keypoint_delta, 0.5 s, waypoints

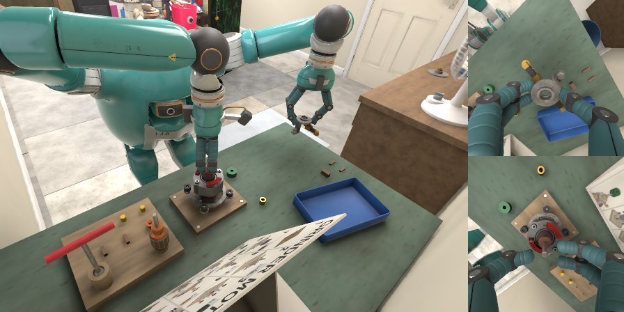R -31 383 430, 1 100 0, 2 0 -100, 29, tips 0 -24 129, 12 22 131, -12 22 130. L 216 368 607, -1 100 -1, 100 0 -3, 35, tips 0 26 145, 12 -25 147, -12 -27 147. Base. Camera 526, 4 65 76, 100 -7 0

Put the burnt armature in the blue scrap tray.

R500540501500500496500500505t500500500i500500500m500500500 L500500500485499500515500499t500489497i500509498m500509498 B500500500
